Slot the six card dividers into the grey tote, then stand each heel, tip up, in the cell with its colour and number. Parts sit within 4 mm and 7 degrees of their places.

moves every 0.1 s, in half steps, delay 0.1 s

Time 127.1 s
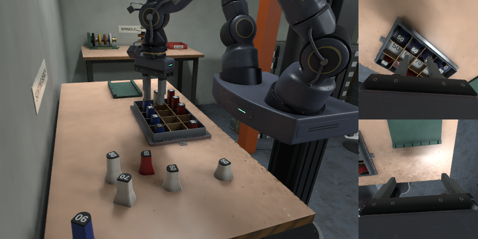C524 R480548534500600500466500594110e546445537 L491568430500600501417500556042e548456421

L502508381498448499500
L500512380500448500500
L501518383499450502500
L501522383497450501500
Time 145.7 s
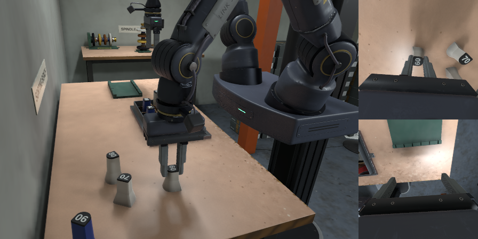C524 R480548534500600500466500594110e546445537 L506582365500600500404500471023e546463393

L502490501
L501478504500506500500
L503464511500514500500
L502454526500534500500
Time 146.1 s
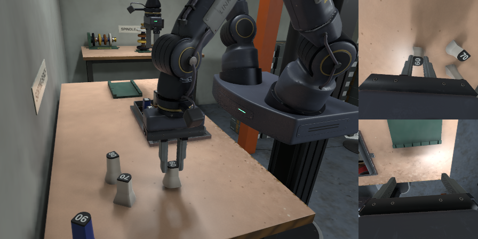C524 R480548534500600500466500594110e546445537 L506579365500600500404500474023e547461393

L501452542500554500500
L501460557500572500500
L499472563500578500500
L501484565500582500500
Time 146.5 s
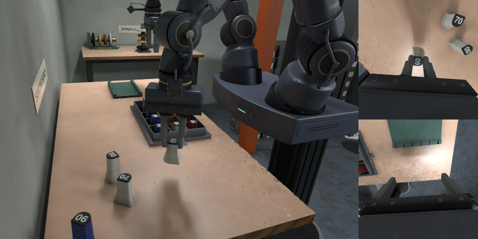C524 R481548534500600500466500594110e546445537 L506570375500600500401500517023e555455396

L501494565500584500500
L503498566502584501500
L501498565502582501500
L501500565500582500500
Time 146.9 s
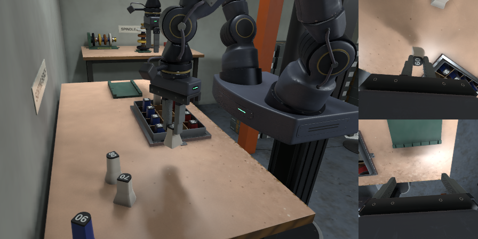C524 R480548534500600500466500594110e545445537 L505569389499600500430499571023e558453397

L501500565500584500500
L501500565500584500500
L501498565500584500500
L503498566500582500500
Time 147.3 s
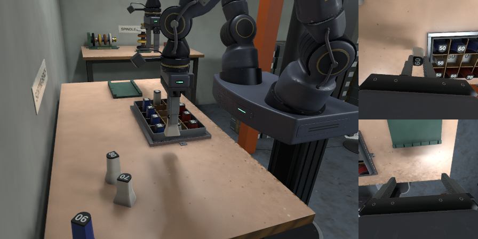C524 R480548534500600500466500594110e545445537 L505569404500600500486500599023e558453397

L501498563500580500500
L501500565500584500500
L501500563503584499500
L501498565503584499500
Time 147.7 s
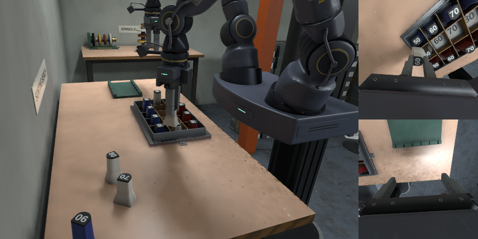C524 R480548534500600500466500594110e545445537 L505569418500600500547500588023e556454398

L501498563500580500500
L503502558499574502500
L502504549502562501500
L501512532502542501500
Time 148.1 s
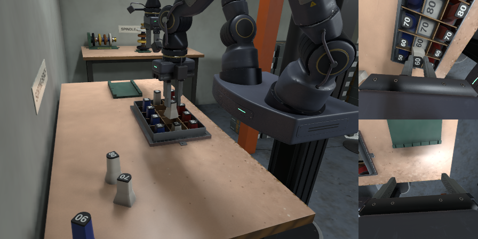C524 R480548534500600500466500594110e545445537 L505570431500600500588500548023e552456400

L502516515500522500500
L502512507
hold
hold
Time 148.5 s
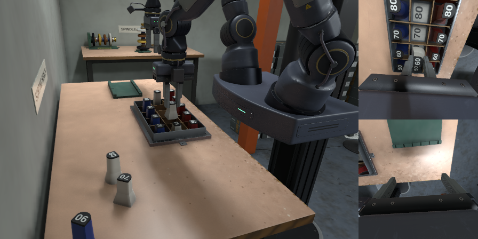C524 R480548534500600500466500594110e545445537 L504572435500600500594499534023e548458401

hold
hold
L503498499
L503498497
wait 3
L501504498499502502500
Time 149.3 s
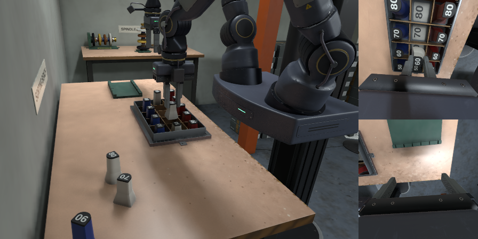C524 R480548534500600500466500594110e545445537 L504572434501600500594499535023e548458401

L501510498
L503520499
L503528499
L501530498
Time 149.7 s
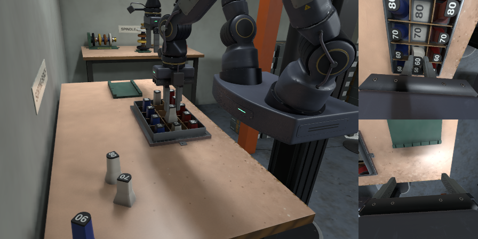C524 R480548534500600500466500594110e545445537 L504576434500600500594500534023e547459401

L501528498
L503522499
L502512501500500500510
L502506501
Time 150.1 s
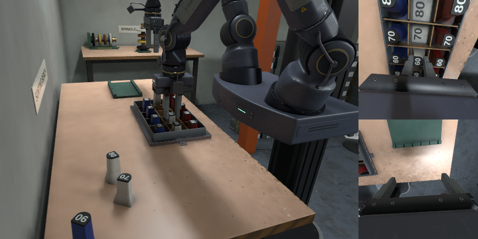C524 R480548534500600500466500594110e545445537 L504581434500600500594500534023e543462402

L503500499
hold
hold
hold
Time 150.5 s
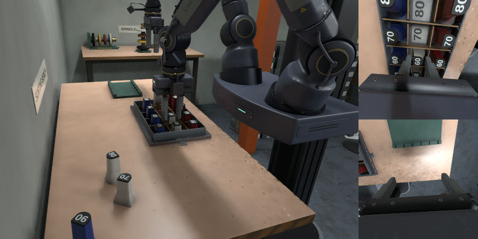C524 R480548534500600500466500594110e545445537 L504582434500600500594500534033e543462403

hold
L502490501
L503478499
L501464498
L500458494500498500509
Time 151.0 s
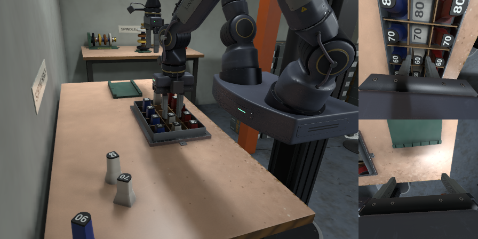C524 R480548534500600500466500594110e545445537 L504580434500600500594500534033e544461402

L495468477500492500500
L492486453500486500500
L482496423500476500500
L475498398502466501500
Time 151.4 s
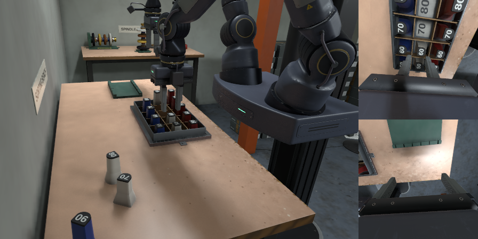C524 R480548534500600500466500594110e545445537 L503574429500600500592500539033e548459399

L473498387502462501500
L470498380500462500500
L470500382498462499500
L472500382500460500500
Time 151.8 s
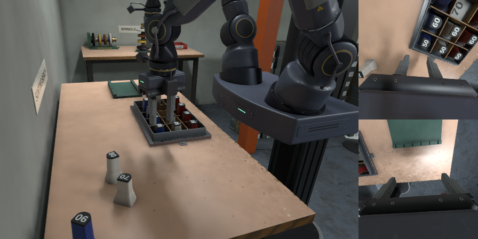C524 R480548534500600500466500594110e545445537 L497573405500600501578499562042e551460388

L472500380500460500500
L470498380499460502500
L470498382497462501500
L471498384498462499500
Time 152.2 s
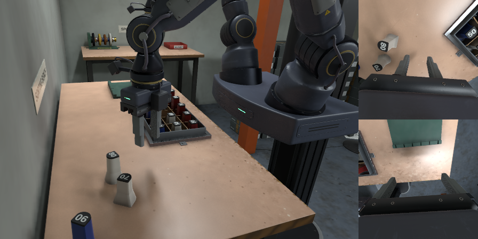C524 R480548534500600500466500594110e546445537 L490573379500600501556499583042e551465380

L475500394500464500500
L479500414499472502500
L485498441499480502500
L494498471500490500500
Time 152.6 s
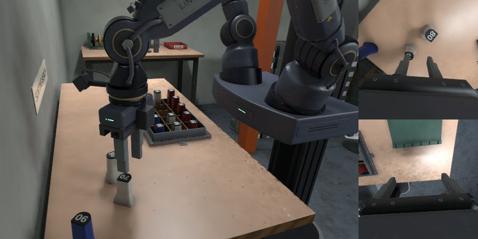C524 R480548534500600500466500594110e546445537 L485573357500600501533499594042e548472373

L499498489
hold
hold
L502500501
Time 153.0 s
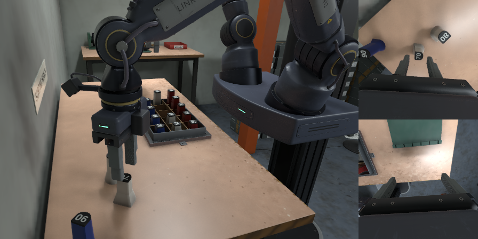C524 R480548534500600500466500594110e546445537 L484573353500600501529499596042e548474372

hold
hold
hold
L501498503
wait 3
L502508501499498502500
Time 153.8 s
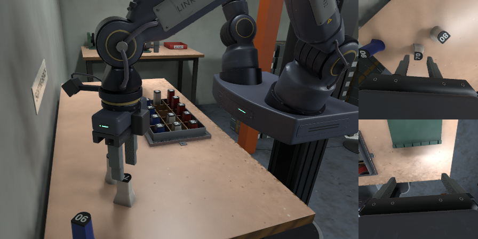C524 R480548534500600500466500594110e546445537 L484573353500600501529499596042e548474372

L502518501
L502526501
L501526503
L501520503
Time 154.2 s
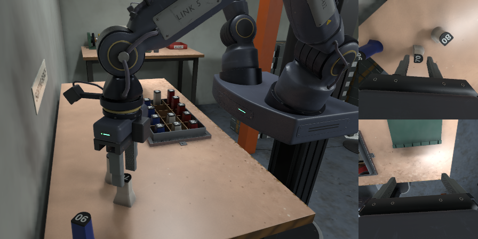C524 R480548534500600500466500594110e546445537 L484578353499600500528500596042e547475372

L502514501500500500460
L502506501500500500460
L502500501500500500460
L502498501500500500463
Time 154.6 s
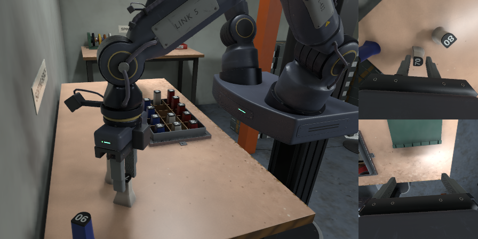C524 R480548534500600500466500594110e546445537 L484580353500600500528500596029e546477372

hold
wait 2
L502490501
L501480504
L504458520500506500500
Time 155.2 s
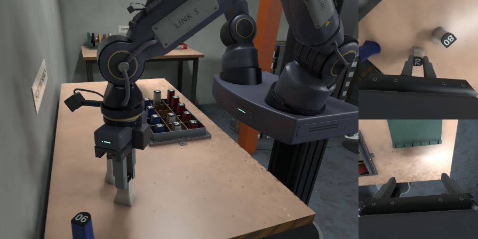C524 R480548534500600500466500594110e546445537 L484580353500600500528500596023e546476372

L509438538500512500500
L513436565500518500500
L518448589500526500500
L522472605500530500500
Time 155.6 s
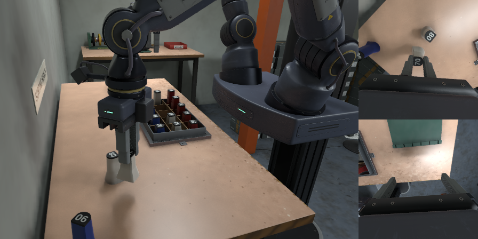C524 R481548534500600500466500594110e546445537 L485569362499600500536500593023e550468376

L522488612500532500500
L522498612500532500500
L524498612501532498500
L523498614501534498500
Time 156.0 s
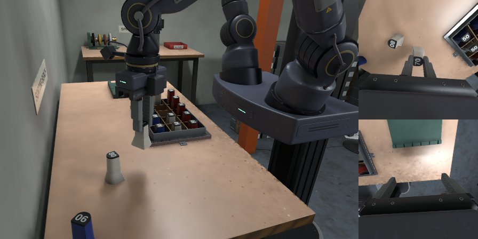C524 R480548534500600500466500594110e546445537 L490565388499600500559500581023e553460385

L523498614500534500500
L523498614500532500500
L523498614500532500500
L523500614500532500500
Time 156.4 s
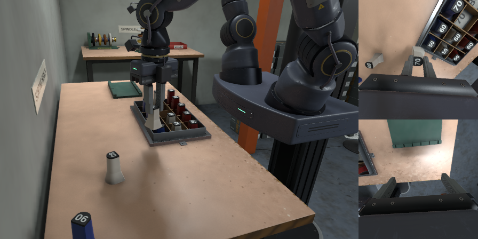C524 R480548534500600500466500594110e546445537 L494565410500600500576500566023e552458392

L522500610502532501500
L522498605502532501500
L521500601500530500500
L516508576500522500500
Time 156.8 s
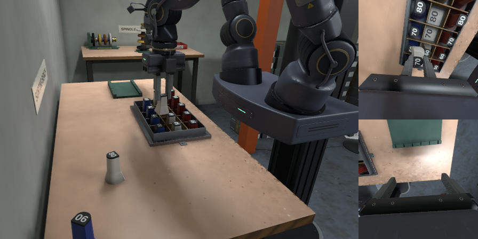C524 R480548534500600500466500594110e545445537 L498565437500600500590500543023e548458404

L510516549502514501500
L507522525
L504520508500502500500
L502510501
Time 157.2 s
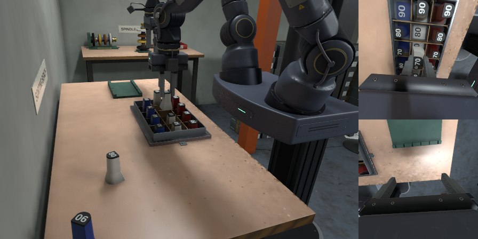C524 R480548534500600500466500594110e545445537 L500569446500600500594500535023e545459407

hold
hold
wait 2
L501498496
hold
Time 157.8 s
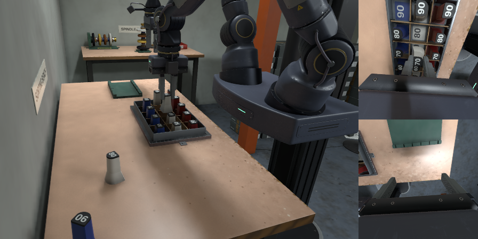C524 R480548534500600500466500594110e545445537 L500570447500600500594500534023e545460408

hold
hold
L503504499
L503510497
L503522497
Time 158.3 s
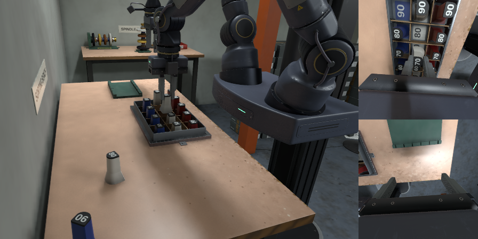C524 R480548534500600500466500594110e545445537 L500571446500600500594500534023e544460408

L501528498
L500530500
L502528501
L503522499
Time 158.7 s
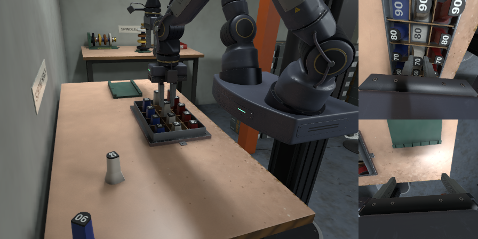C524 R480548534500600500466500594110e545445537 L500577446500600500594500534023e541462409

L503514499500500500510
hold
hold
hold
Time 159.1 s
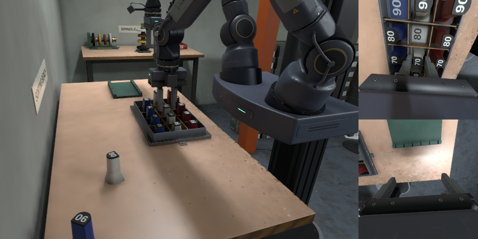C524 R480548534500600500466500594110e545445537 L500580446500600500594500534033e540464410

hold
L503490499
L503478499
L503464499
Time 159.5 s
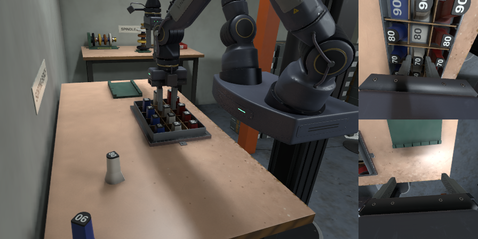C524 R480548534500600500466500594110e545445537 L500578446500600500594500534033e541463409

L499458496502496501509
L494468479502484501500
L488486457500470500500
L477496426500450500500
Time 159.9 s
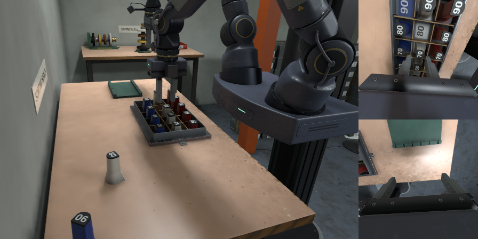C524 R480548534500600500466500594110e545445537 L498572441500600500589500545039e544460406

L469498404500434500500
L463498390500424500500
L462498386500420500500
L462500386500418500500
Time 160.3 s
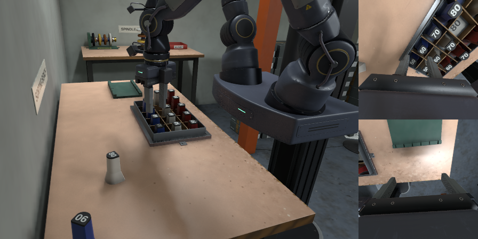C524 R480548534500600500466500594110e545445537 L492571422500600500559500581042e546460401

L464500386499420502500
L462498386499420502500
L463498384500420500500
L464500388500422500500
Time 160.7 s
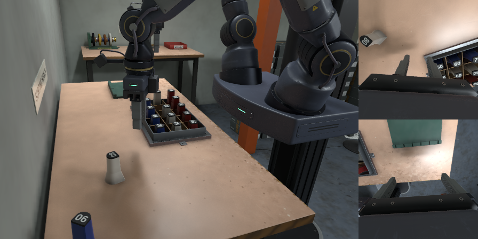C524 R480548534500600500466500594110e546445537 L483571397499600501502499600042e545463395

L462500386498420499500
L468498402500430500500
L473498418499442502500
L483498447499462502500
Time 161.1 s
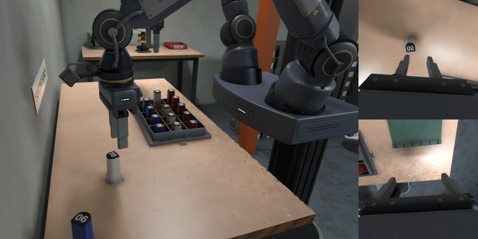C524 R480548534500600500466500594110e546445537 L476571374500600501449499586042e541469389

L492500472500482500500
L499498489498494499500
hold
L502498501499500502500
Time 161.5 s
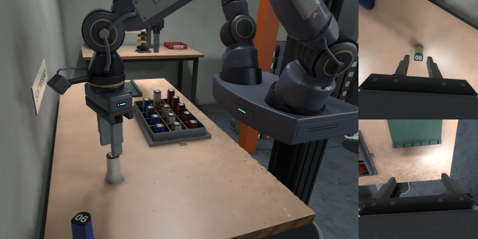C524 R480548534500600500466500594110e546445537 L474572368500600500437500578042e539472388

hold
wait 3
L501500503
hold
hold
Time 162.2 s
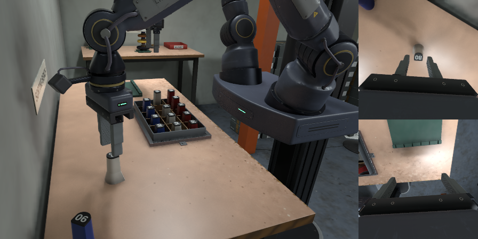C524 R480548534500600500466500594110e546445537 L474572369499600500437500578042e539472388

hold
L502506501501502498500
L502516501
L502524501500502500500
L502526501
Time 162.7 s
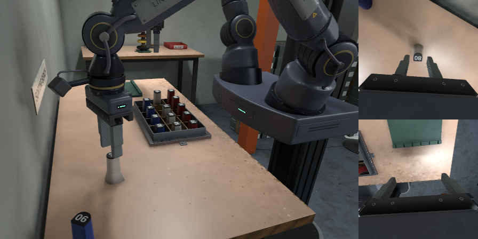C524 R480548534500600500466500594110e546445537 L474573369500600500438500578042e538473388

L502520501
L502514501500500500460
L503506499500500500460
L503500499500500500460
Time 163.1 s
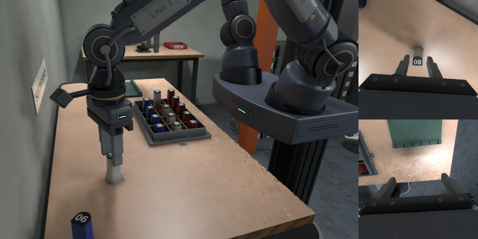C524 R480548534500600500466500594110e546445537 L474578369500600500439500579041e536476387

L502498501500500500465
L502498501
hold
hold
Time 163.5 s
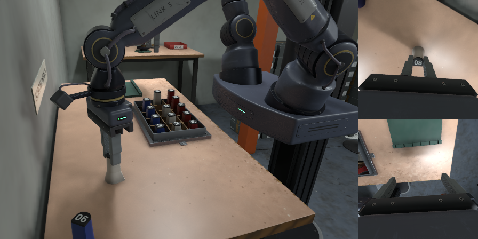C524 R480548534500600500466500594110e546445537 L474579369500600500439500579023e536476387

L502494501
L502490501
L502478501
L501466503500504500500
L504450514500518500500
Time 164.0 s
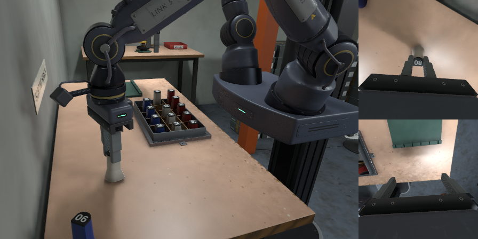C524 R480548534500600500466500594110e546445537 L474576369500600500439500579023e537475388

L509442530502534501500
L516440551502556501500
L519448567500574500500
L519462573500580500500
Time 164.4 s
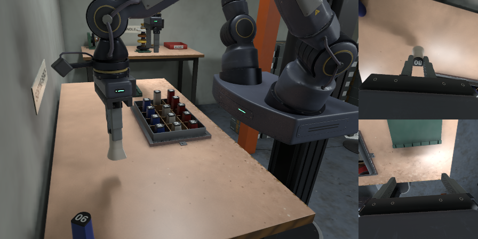C524 R480548534500600500466500594110e546445537 L476565376500600501460499592023e542468389

L520476576500582500500
L521488574500582500500
L522494576500584500500
L522498576502584501500
